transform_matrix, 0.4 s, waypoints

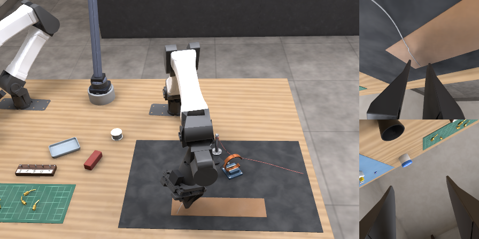R 283 -319 118, 85 27 -46, -13 94 32, 75. L 501 381 28, 25 -38 -89, 76 65 -6, 24. Camera 1164 477 870, -77 -12 -63, -12 99 -4
right matrix: -0.518 -0.127 0.846 0.283 0.210 0.940 0.270 -0.319 -0.829 0.317 -0.460 0.118; gripper: 0.075
left matrix: -0.598 0.761 0.252 0.501 0.662 0.646 -0.380 0.381 -0.452 -0.060 -0.890 0.028; gripper: 0.024

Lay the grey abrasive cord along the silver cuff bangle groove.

left matrix: -0.560 0.749 0.353 0.480 0.692 0.658 -0.297 0.390 -0.454 0.078 -0.887 0.130
